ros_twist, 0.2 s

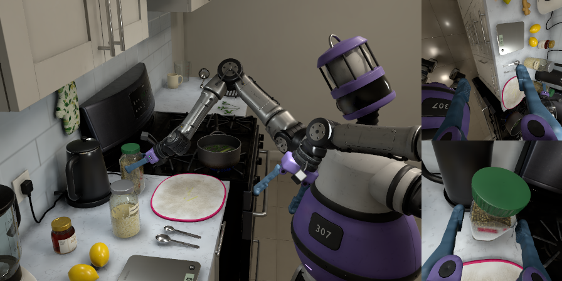R 442 -674 127, 47 -70 -54, -84 -54 -2, 100. L 370 -15 280, 37 -32 -87, 67 -55 49, 90. Camera 1011 585 828, -54 -74 -41, -81 59 0

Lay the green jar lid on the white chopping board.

right_twist: {linear: {x: 0.001, y: -0.004, z: 0.097}, angular: {x: 0.60, y: 0.36, z: -0.15}}
right_gripper: {position: 0.100}
left_twist: {linear: {x: 0.000, y: 0.000, z: 0.000}, angular: {x: 0.00, y: 0.00, z: 0.00}}
left_gripper: {position: 0.090}
